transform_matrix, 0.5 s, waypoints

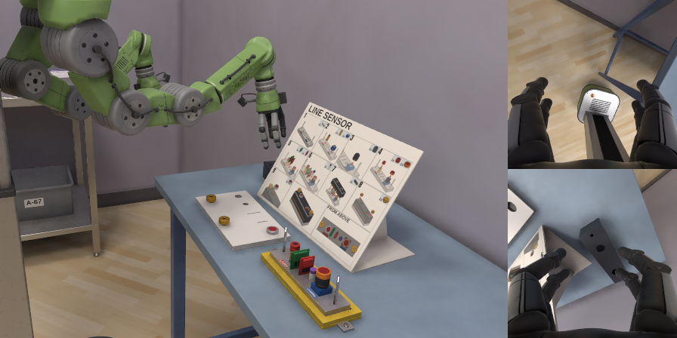R 647 -43 136, 19 -14 -97, 65 76 2, 75, tips 19 -46 147, 18 45 147, -18 46 147, -18 -46 147. L 407 339 106, 19 -10 -98, 28 -95 15, 126, tips 18 74 147, 18 -74 147, -18 -74 147, -18 74 147. Base. Camera -91 -1220 598, 46 80 -38, 88 -47 6
right matrix: -0.738 0.646 0.193 0.647 0.632 0.763 -0.137 -0.043 -0.236 0.021 -0.971 0.136; gripper: 0.075; thumb: 0.019 -0.046 0.147; index: 0.018 0.045 0.147; middle: -0.018 0.046 0.147; ring: -0.018 -0.046 0.147
left matrix: 0.940 0.282 0.190 0.407 0.305 -0.947 -0.101 0.339 0.152 0.153 -0.977 0.106; gripper: 0.126; thumb: 0.018 0.074 0.147; index: 0.018 -0.074 0.147; middle: -0.018 -0.074 0.147; ring: -0.018 0.074 0.147
base: 0.000 0.000 0.000

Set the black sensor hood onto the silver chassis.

right matrix: -0.913 0.182 0.366 0.736 0.170 0.983 -0.064 -0.055 -0.372 0.004 -0.928 0.080; middle: -0.018 0.045 0.147
left matrix: 0.940 0.282 0.190 0.406 0.305 -0.947 -0.100 0.338 0.152 0.152 -0.977 0.106
